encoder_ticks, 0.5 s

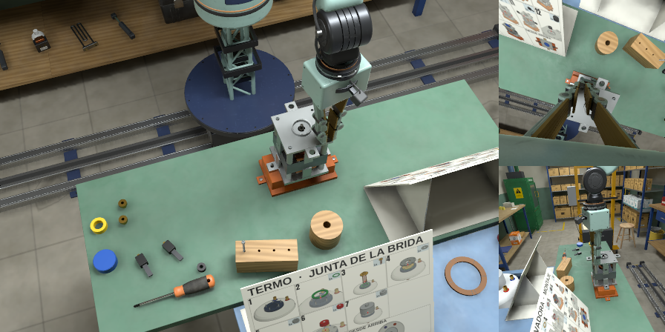R joints 0 43 95 0 41 169, 852 -1 221, 0 0 -100, 19 -98 0, 15. Torso joints 235. Base. Camera 1534 -377 1286, -52 14 -85, 30 95 -3
2049,2542,3133,2049,2519,3972,15,235,0,0,2048

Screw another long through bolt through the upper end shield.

2048,2543,3133,2047,2517,3656,15,235,0,0,2048
